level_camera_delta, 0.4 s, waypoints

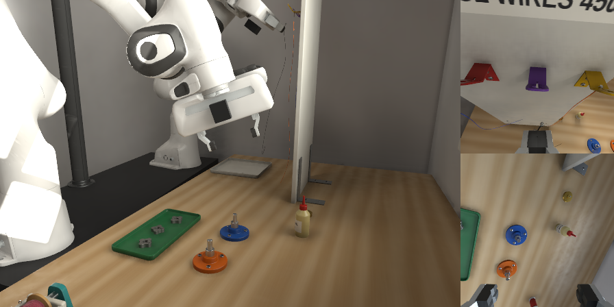R 5 126 649, 33 94 -1, 94 -33 -7, 80. L 133 -125 920, 75 59 -30, -34 -5 -94, 0. Camera 1118, 0 24 97, 100 0 0

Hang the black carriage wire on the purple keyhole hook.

R500500500 L510481498505506496500
